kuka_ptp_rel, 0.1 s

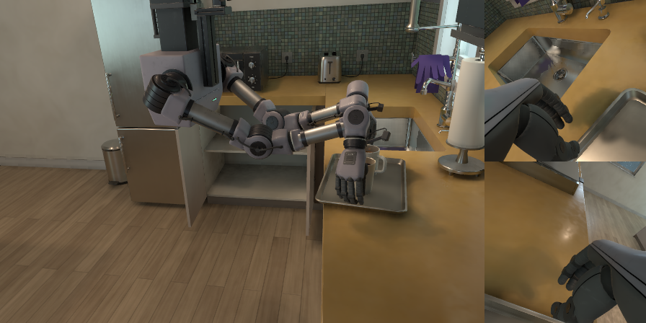R joints 55 -15 52 -41 -107 101, 659 -219 980, 16 10 -98, -14 -98 -13, 26, tips 15 26 124, 22 67 125, 5 67 126, -13 68 122, -33 68 109. L joints 51 -16 61 -39 -104 76, 651 197 984, 3 -17 -98, -25 -95 16, 27, tips 15 -26 124, 22 -68 126, 5 -67 125, -13 -68 122, -33 -68 109. Torso joints 516. Base. Camera 704 -1210 1528, -35 84 -41, 93 36 -6

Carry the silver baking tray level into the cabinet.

R: PTP_REL {A1 1.21, A2 -0.02, A3 -2.19, A4 1.78, A5 0.16, A6 0.53}
R: GRIP(25.8)
L: PTP_REL {A1 1.83, A2 0.27, A3 -3.99, A4 1.01, A5 -0.36, A6 5.08}
L: GRIP(26.8)
